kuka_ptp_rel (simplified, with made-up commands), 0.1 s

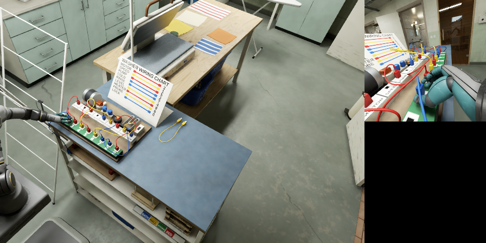R joints -55 45 -18 93 116 -62 15, 550 179 969, 82 -5 -56, -3 -100 5, 31, tips 13 18 105, 18 61 105, 3 61 105. Torso joints 574. Base. Camera -61 -834 2156, 62 28 -73, 52 -84 12

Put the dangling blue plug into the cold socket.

PTP_REL {A1 -0.30, A2 -0.57, A3 0.02, A4 0.60, A5 -0.01, A6 -0.21, A7 0.11}
GRIP(30.7)
